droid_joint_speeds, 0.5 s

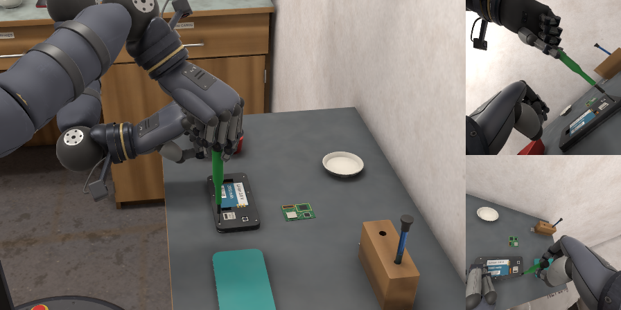R joints 19 35 -53 123 -1 -94 76, 437 -163 1023, 3 -1 -100, 94 -34 3, 2, tips 16 34 124, 16 57 125, 6 45 63, -10 43 56, -22 42 51. L joints 12 -3 -82 62 -85 -90 105, 428 -50 955, 84 25 -49, -51 3 -86, 0, tips 21 -44 80, 18 -48 125, 6 -43 74, -10 -40 67, -22 -39 60. Torso joints 923. Base. Camera 509 -868 1489, -6 83 -56, 100 7 -1

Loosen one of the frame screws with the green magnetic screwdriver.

[0.00, 0.00, 0.01, 0.01, 0.01, -0.02, -0.01, 1.00, 0.000, 0.000, 0.000, 0.000, 0.000, 0.000, 0.000, 0.000, 0.000, 0.000, 0.000, 0.000, 0.000, 0.000, 0.000, 0.00, 0.00, 0.00, 0.00, 0.00, 0.00, 0.00, 1.00, 0.000, 0.000, 0.000, 0.000, 0.000, 0.000, 0.000, 0.000, 0.000, 0.000, 0.000, 0.000, 0.000, 0.000, 0.000, 0.000, 0.000, 0.000, 0.000]
